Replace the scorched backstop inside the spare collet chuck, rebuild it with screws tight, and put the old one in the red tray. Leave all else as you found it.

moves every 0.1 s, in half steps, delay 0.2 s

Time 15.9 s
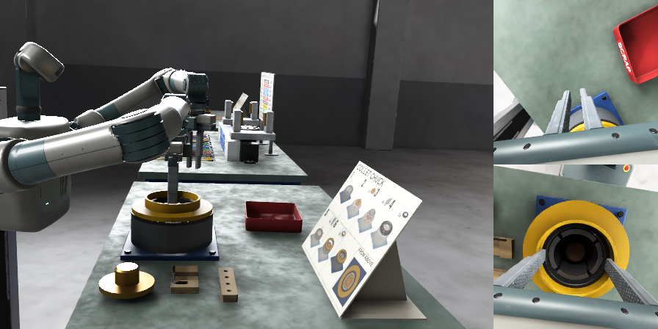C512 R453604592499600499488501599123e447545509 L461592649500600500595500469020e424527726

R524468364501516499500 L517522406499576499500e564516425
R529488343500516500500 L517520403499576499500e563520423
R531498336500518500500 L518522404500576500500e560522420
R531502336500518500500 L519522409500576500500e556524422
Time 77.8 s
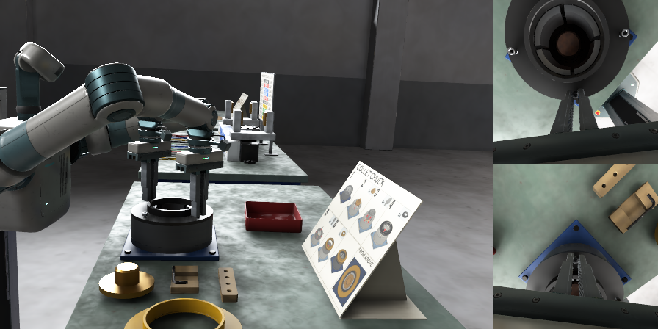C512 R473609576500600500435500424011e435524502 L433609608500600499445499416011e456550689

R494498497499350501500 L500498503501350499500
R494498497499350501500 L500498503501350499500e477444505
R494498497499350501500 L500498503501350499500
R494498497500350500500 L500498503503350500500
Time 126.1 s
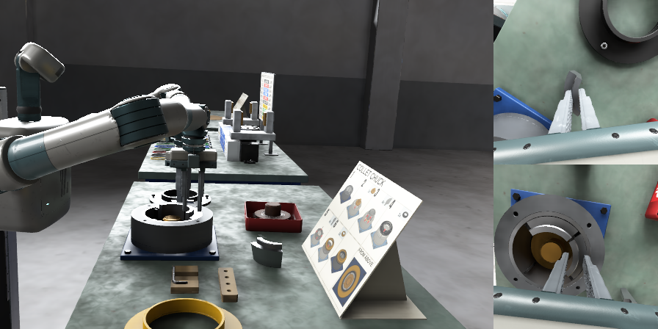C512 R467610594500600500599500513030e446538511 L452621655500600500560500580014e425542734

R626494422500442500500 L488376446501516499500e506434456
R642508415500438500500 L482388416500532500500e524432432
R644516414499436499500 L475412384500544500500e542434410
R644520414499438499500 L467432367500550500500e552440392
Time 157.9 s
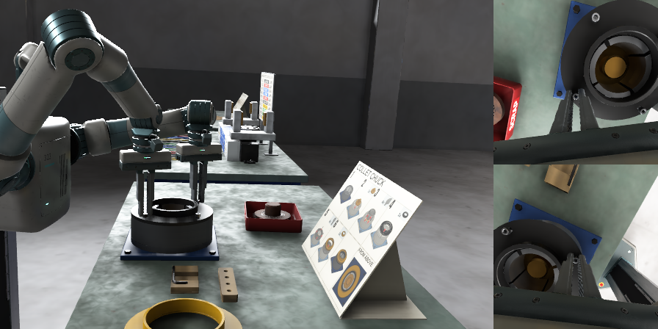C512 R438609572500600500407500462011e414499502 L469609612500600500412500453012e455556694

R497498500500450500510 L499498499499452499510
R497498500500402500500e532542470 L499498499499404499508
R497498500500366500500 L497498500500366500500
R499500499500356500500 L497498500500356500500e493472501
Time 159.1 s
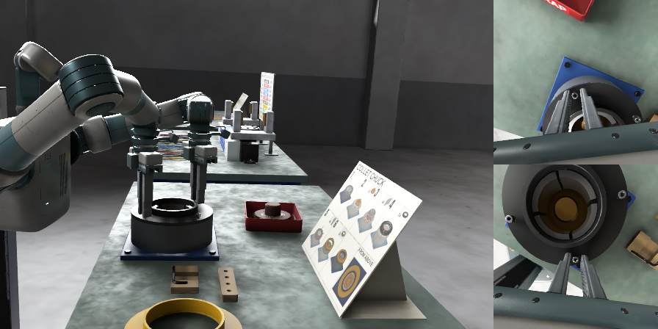C512 R437609572500600500562500422021e427519491 L469609612500600500569500428020e453546695

R497498500500354500500 L499496501500352500500e489464494
R497500500500354500500 L497498500500352500500
R499500499500352500500e524550494 L497498500500352500500e485462492
R499500501499352501500 L497498500500354500500
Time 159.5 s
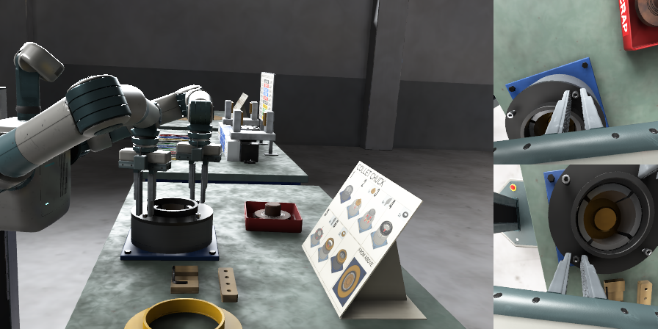C512 R437609572500600500600500497021e431528489 L469609612500600500600500507020e451540695

R499498501499352501500e521546499 L499498501500354500500
R499498501500354500500 L499498501500352500500e485462489
R499498501500354500500 L500498500500352500500
R497498500500354500500e520548501 L499496499500352500500e484456485
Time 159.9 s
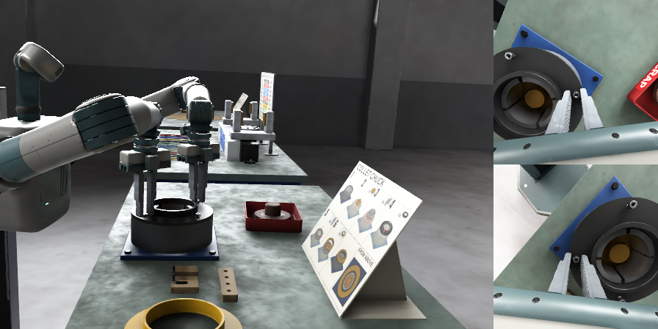C512 R438609572500600500566500575021e435537488 L468609612500600500559500581020e448533694

R497500500500352500500 L497498500500354500500
R497500500500352500500e517544504 L497498500500354500500e479454484
R497500500500352500500 L497498500500354500500
R500498500499362499500 L497498500500360500500
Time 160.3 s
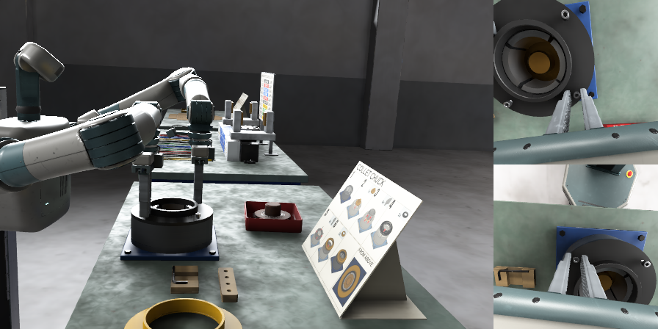C512 R438609572500600500485500599021e438544488 L469609612500600500476500597020e445525692

R499498501499402499500e513530505 L499498501499400499500
R499498501499456499479 L499498501499456499480
R497498500500532500500 L499498501500532500500e507512505
R497500500500594500500 L499498501500594500500
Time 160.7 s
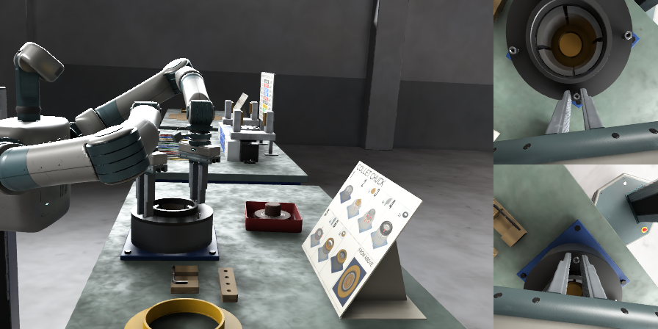C512 R438609572500600500424500565021e441551488 L469609612500600500417500556020e441518689

R499500499500632500500e485462495 L500498500500632500500e525546515
R499500499500648500500 L501498499499648499500
R499500499500652500500e483454496 L501498499499652499500e524550514
R499500499500652500500 L501498499500654500500
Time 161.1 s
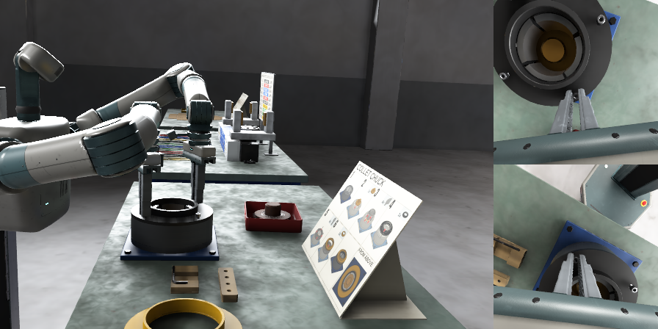C512 R437609572500600500465500594011e440548488 L468609612499600500456500590012e443522690

R499500499500652500500e482456501 L501498499500654500500
R499500499500652500500 L500498497500654500500e519548509
R499500499500652500500 L502498496497652500500
R499500499500650500500e480454502 L502498496497652500500e517544506
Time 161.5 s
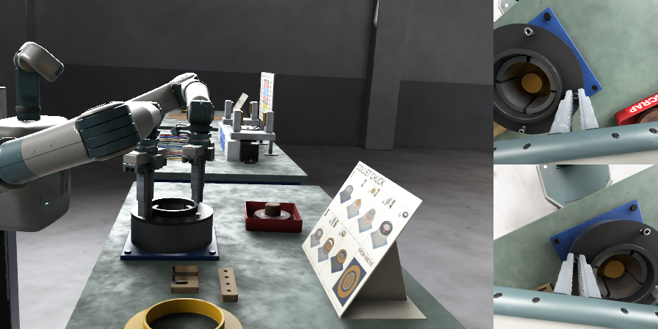C512 R437609572500600500552500585011e437540488 L468610612499600501543500590012e447530693

R499500499500648500500 L500498494497650500500
R499500499500646500500e479452506 L500498494497648500500
R499500499500646500500 L500498494499648499500
R499500499500644500500 L499498496497646500500e513536502
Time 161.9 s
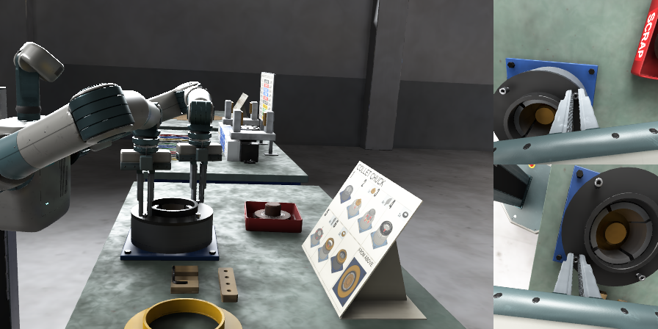C512 R438609572499600500599500514011e433532488 L468610612499600501597500524012e450537694

R499500499500644500500 L499498496497646500500
R499500499499644499500e475448517 L497498494499646501500
R497500497499644499500 L497498494499646501500
R497500497499644499500e472444523 L497498494499646501500e510534499
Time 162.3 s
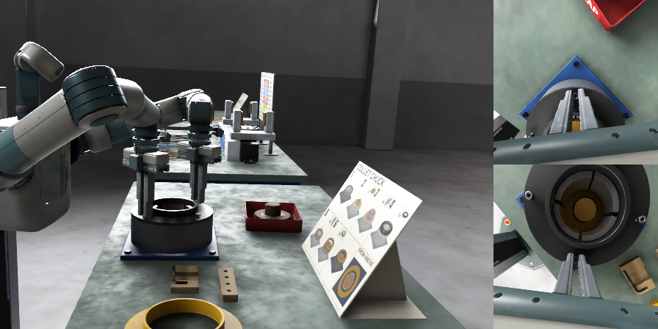C512 R438609572500600501575501434011e429524489 L469610612500600501582501443012e452543695

R497500497500644500500 L496498496497646500500
R497500497500644500500e470442530 L496498496497646500500
R499500499500644500500 L496498496499646501500
R499500499499644501500 L497498497499646501500e509532498
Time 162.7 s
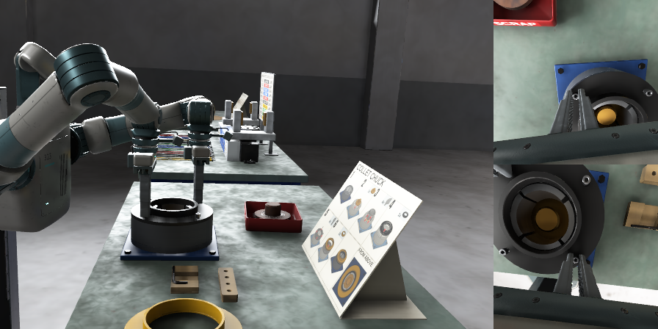C512 R438609572500600501499501400011e424515492 L469610612500600501510501401012e454549694

R499500499499644501500 L497498497499646501500
R499500499497644500500 L497498497499646501500
R499500499497626500500e466444548 L496498498500628500500e506526497
R499500499499582499500 L496498498500584500500
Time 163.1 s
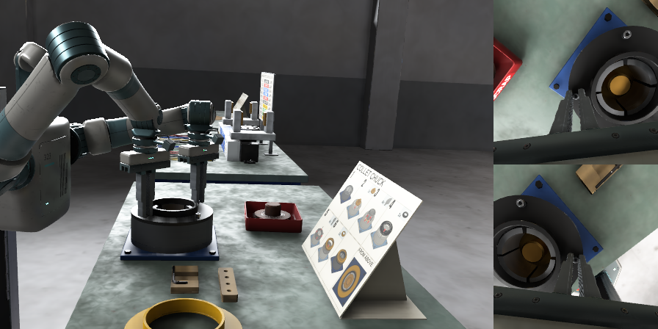C512 R438609572500600501424501435011e418505498 L469610612500600500431500427012e455554694

hold
R499498499499512499500
hold
hold
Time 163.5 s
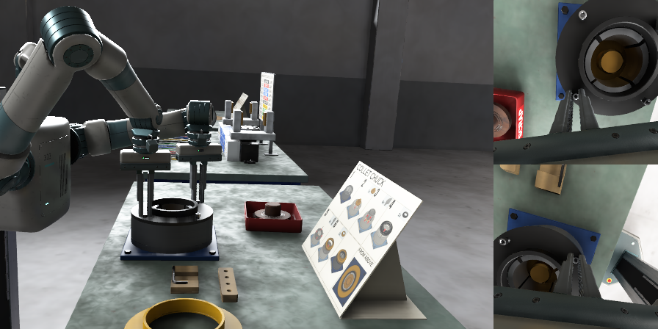C512 R438609572500600500403500476011e413497504 L469610612500600500406500466012e456557694

R499498499500450500510 L497498500500452500510
R499498499500402500500 L497498500500404500508e496484504
R499500499500366500500 L499498499500366500500
R499500499500356500500 L499498499500356500500
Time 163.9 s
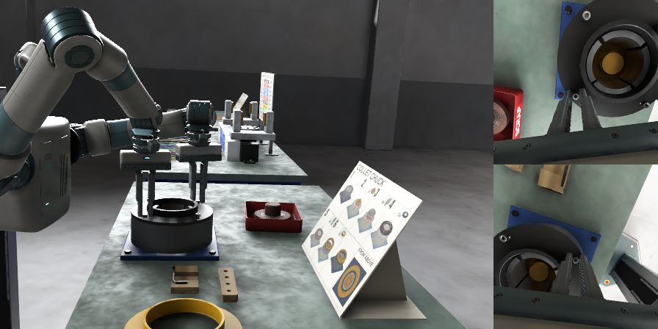C512 R438609572500600500407500463021e413498503 L468610612500600500411500455021e456557694

R499500501500354500500e543564464 L500498500500352500500e494474503
R499498501500354500500 L499498501499352499500
R497498503500354500500 L499498501500352500500e491470502
R497498500500352500500 L497498500500354500500
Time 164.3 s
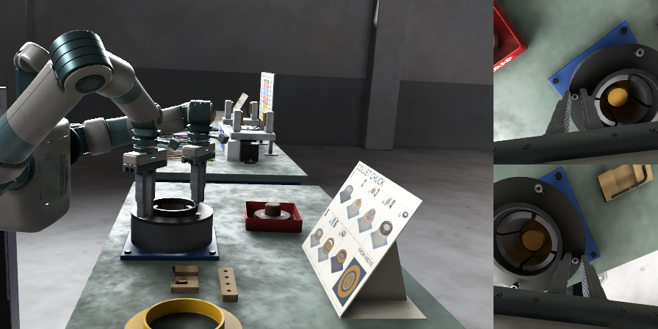C512 R438609572500600500466500406021e421509496 L469610612500600500475500403020e455553694

R497500500500352500500e531558477 L497498500500354500500
R499500499500352500500 L497498500500354500500e490466498
R497500500500354500500 L497498500500352500500
R497498500500354500500e527556486 L499496501500352500500
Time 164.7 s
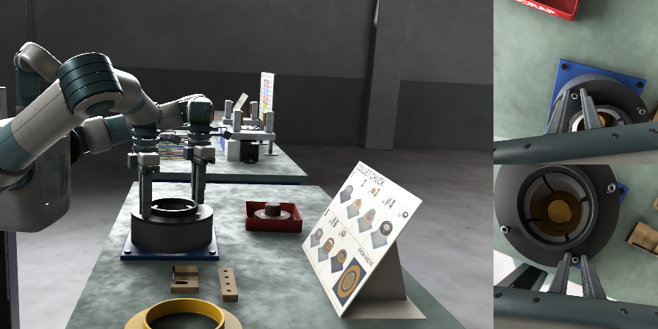C512 R438609572500600500550500414021e426519491 L469610612500600500558500418020e453547695

R499500501501354501500 L497498500500352500500
R499500501501354501500e524552491 L499498501500354500500e490466495
R499500501500352500500 L497498500500354500500
R497498500500352500500 L497498500500354500500
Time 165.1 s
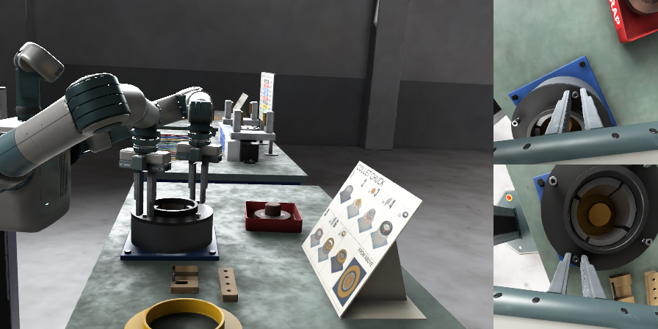C512 R438609572500600500598500482021e431528489 L469610612500600500600500492020e451541695

R497498500500352500500e521548497 L497498500500352500500e486464491
R497498500500354500500 L499498501500352500500
R499498501500354500500 L499498501500352500500e484458488
R497500500500354500500 L497498500500352500500
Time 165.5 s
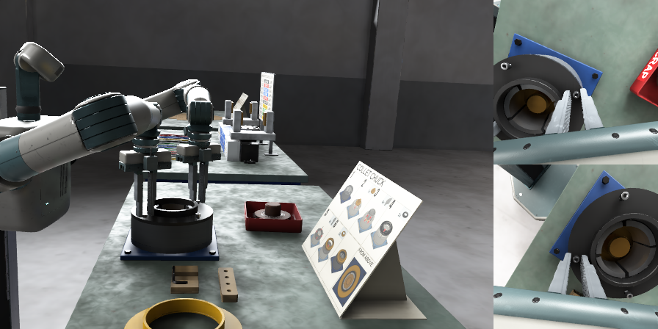C512 R438609572499600500576500564021e435536488 L469610612500600500570500571020e449535694

R499500501500352500500e520546504 L499498499500354500500
R497500500499352499500 L499498499500354500500
R497498500499352499500e517540506 L499498501500354500500e479454484
R497498500499362499500 L497498500500360500500
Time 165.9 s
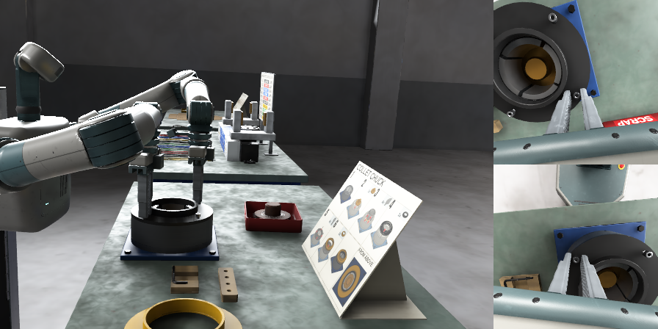C512 R438609572499600500500500600021e438544488 L469610612500600500490500600020e446528692

R500498500500402500500 L499496501499400499500
R500500500500456500479 L497496500499456499480
R499500501500532500500e497490500 L499498501500532500500
R499500499499594499500 L500498500500594500500
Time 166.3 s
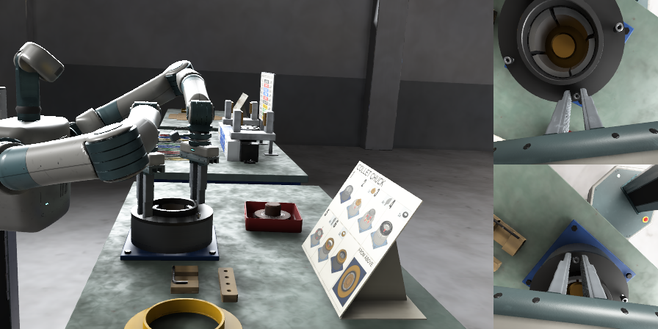C512 R438609572500600500434500575021e440550488 L469610612500600500427500568019e442520689

R499500499500632500500e486460497 L500498500500632500500e522546512
R499500499500646500500 L501498499497646500500
R499500499500650500500e482456498 L500498497497650500500e522550512
R499500499500650500500 L500498497497652500500
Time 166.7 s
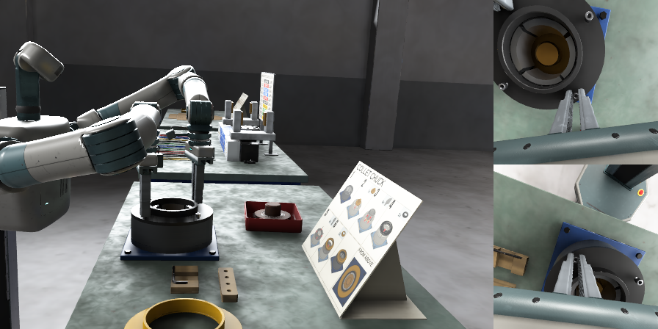C512 R437609572500600500479500598011e439547488 L468610612500600500469499595012e444524691

R499500499500650500500e482454501 L500498497499652499500e521546508
R499500499500650500500 L500498497499652499500
R499500499500650500500e481454503 L500498497499652499500e517544504
R499500499500650500500 L500498497497652500500
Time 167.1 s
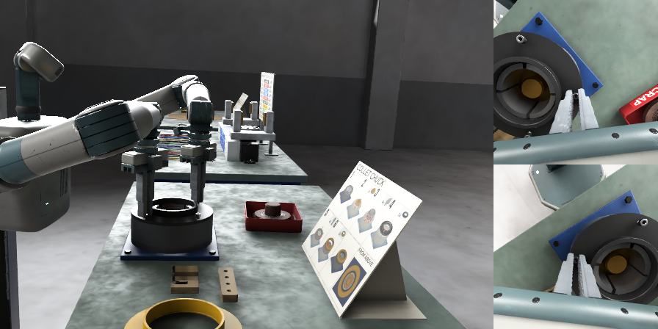C512 R437609572500600500563500578011e436540488 L468610612499600501554500584012e448532693

R499500499500650500500e479454506 L499498496499652501500e515542502
R499500499500650500500 L499498496499652501500
R499500499500648500500e477450510 L499498496500650500500e514538501
R499500499500646500500 L499498496497648500500
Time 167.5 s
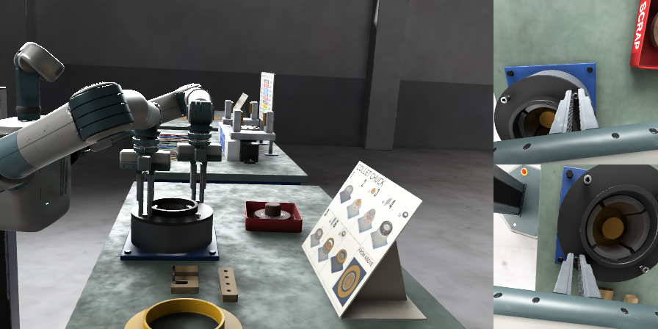C512 R438610572500600501600500500011e433532488 L468610612500600501599500511012e450539694

R499500499500644500500 L497498494497646500500e511536500
R499500499499644499500 L497498494499646501500
R499500499499642499500e475448520 L497498494499646501500e510534499
R499500499499642499500 L496498496499646501500
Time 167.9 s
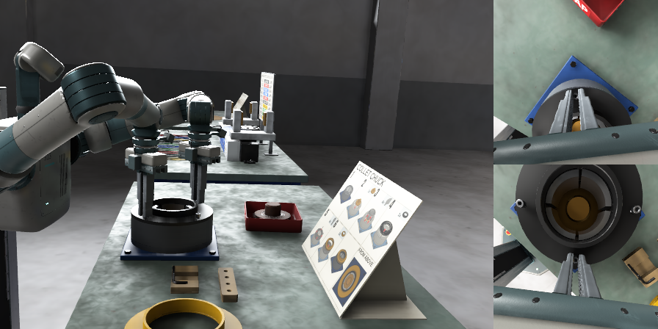C512 R438610572500600501565501424011e429523490 L469610612500600501573501432012e452545695

R499500499500644500500e472444526 L496498496499646501500
R497498497500644500500 L496498496499646501500
R496498498500644500500 L496498496499644501500e507528502
R496498498499644501500 L497498497499644501500
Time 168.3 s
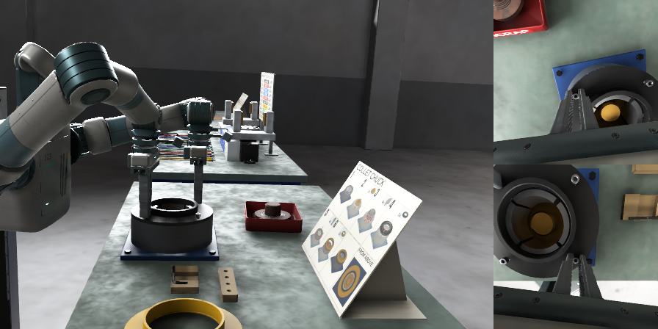C512 R438610572500600501486501401013e424514493 L469610612500600501496501400012e454550694

R497498500497644500500e464438547 L496498498499644501500
R499498499497644500500 L496498498499646501500
R499498499499624499500 L496498498499624501500
R499498499500578500500 L497498500499580501500
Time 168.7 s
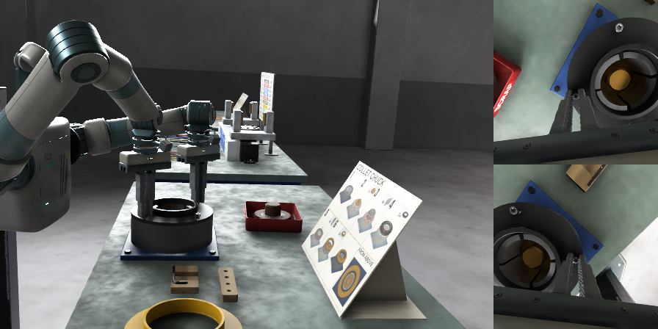C512 R438610572500600500417500444012e418504498 L469610612501600501423501436012e455554694

R499498499500536500500
hold
hold
hold
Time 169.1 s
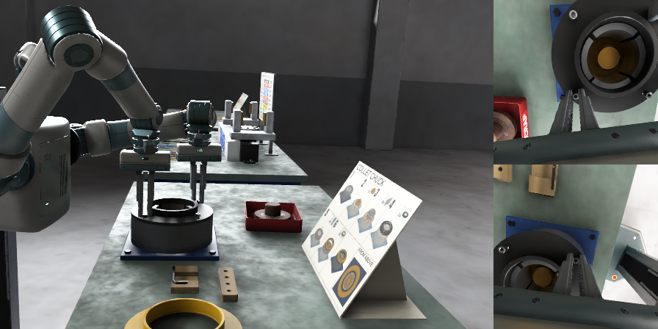C512 R438610572500600500401500486012e413497504 L469610612500600500403500477012e456558694

R497498500500456500510 L499498499500456500510e499490499
R497498500500412500508 L497498500500412500508
R497498500500380500500 L499498499500380500500e494474503
R499500499500370500500 L499498499500370500500
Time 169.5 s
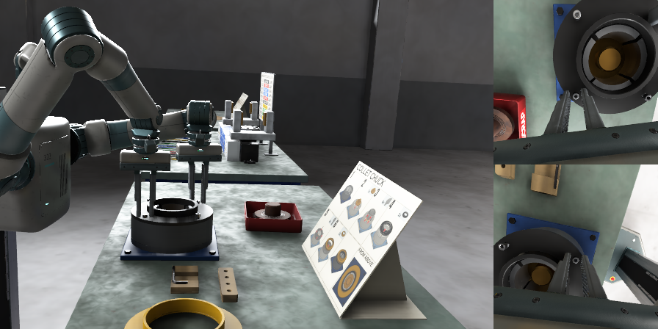C512 R438610572500600500403500475021e413498504 L469610612500600500406500465022e456558694

R500500500500368500500e537556463 L497498500500368500500
R499500501500368500500 L497498500500368500500
R499498501501368499500 L497498500500368500500e493472501
R497498500500368500500 L499498501500368500500
